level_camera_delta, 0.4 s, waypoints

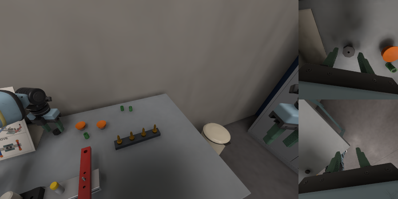R 384 317 212, 0 100 0, 99 0 -15, 45. L -483 499 402, 0 100 0, 100 0 3, 58. Base. Camera 536, 0 61 79, 100 0 0

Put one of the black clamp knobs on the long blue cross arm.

R500499500500500500500 L500518500500500500500 B500500500
